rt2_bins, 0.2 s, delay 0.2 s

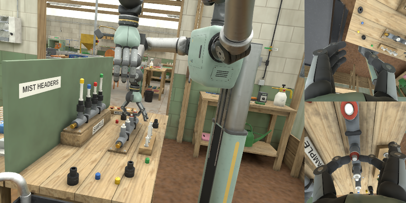R 416 -122 105, 0 5 -100, -96 27 1, 17, tips 0 -20 129, 23 85 142, 0 15 130, -23 81 143. L 494 399 397, -1 0 -100, 0 -100 0, 47, tips 0 33 144, 23 -31 147, 0 -31 147, -23 -31 147. Base. Camera 512 1092 483, -16 -96 -22, -98 14 12

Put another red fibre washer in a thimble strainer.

0 128 128 128 128 128 124 219 128 125 129 128 128 128 128 132 129 128 128 128 128 128 128 128 128 128 160 128 128 128 128 128 128 128 128 128 128 128 128 128 128 128
